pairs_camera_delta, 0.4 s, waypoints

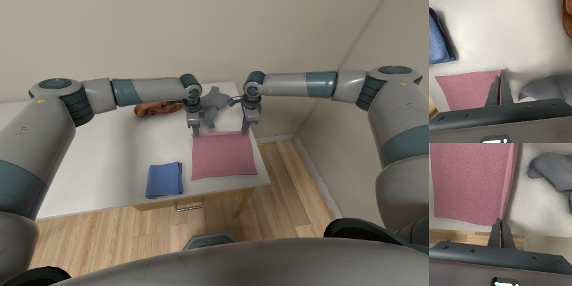R 142 -59 802, 0 56 83, -8 -82 56, 4. L -85 -44 790, 0 57 82, -9 -82 56, 4. Base. Head -8 55. Camera 1489, 0 -57 -82

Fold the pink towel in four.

R: position x=+3 y=+10 z=-53 rotation rx=+1.7 ry=-0.1 rz=+0.0 grip=-4 | L: position x=+2 y=+12 z=-54 rotation rx=+2.0 ry=-0.1 rz=+0.1 grip=-4 | base forward=+0 left=+0 turn_left=+0.0
